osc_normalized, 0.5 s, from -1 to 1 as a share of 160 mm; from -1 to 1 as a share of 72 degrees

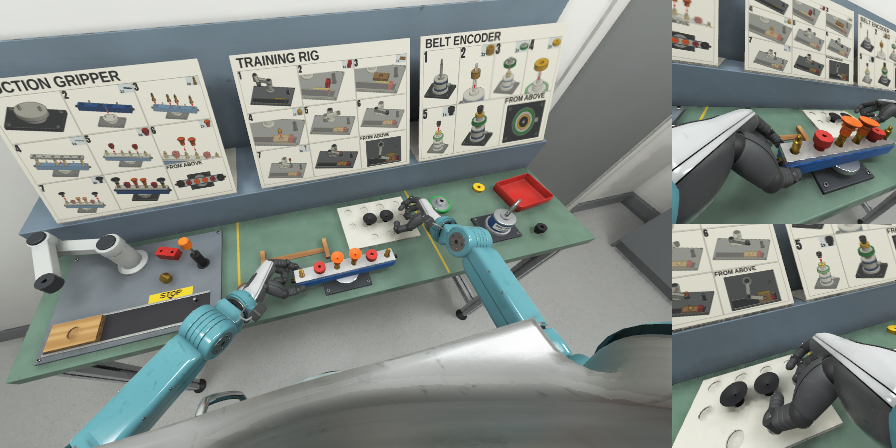R 489 -290 37, 44 63 -65, 82 -57 0, 25, tips 16 19 106, 17 75 107, 6 44 74. L 367 4 45, 0 -79 -62, -100 -1 0, 17, tips 15 -25 124, 14 -69 125, 6 -45 63. Base. Head -14 54. Camera 106 -18 615, 56 -14 -81, -25 -97 0

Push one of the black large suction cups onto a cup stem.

[0.028, 0.022, -0.043, 0.003, 0.000, -0.001, 0.46, 0.000, 0.000, 0.000, 0.000, 0.000, 0.000, 0.000, 0.000, 0.000, 0.000, 0.000, 0.000, 0.000, 0.000, 0.000, 0.96, 0.000, 0.000, 0.000, 0.000, 0.000, 0.000, 0.000, 0.000, 0.000, 0.000, 0.000, 0.000, 0.000, 0.000]
